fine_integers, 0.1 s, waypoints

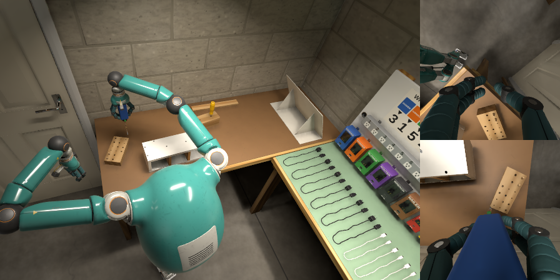R 569 28 251, 0 -1 -100, 17 99 -1, 35, tips 0 -26 145, 12 25 147, -12 27 146. L 359 339 177, 1 0 -100, 84 54 1, 14, tips 0 16 146, 12 -15 147, -12 -15 147. Base. Camera -413 237 1234, 49 -42 -77, -53 -84 12
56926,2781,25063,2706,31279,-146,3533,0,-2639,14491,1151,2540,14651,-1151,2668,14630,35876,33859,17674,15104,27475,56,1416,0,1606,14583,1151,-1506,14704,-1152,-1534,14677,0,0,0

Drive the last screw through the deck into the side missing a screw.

56785,2610,25188,2742,31293,-75,2064,0,861,12751,1152,-256,13523,-1151,-332,13432,35847,33755,17712,15081,27443,-14,1438,0,1602,14588,1151,-1504,14711,-1152,-1478,14629,-1314,-6949,630
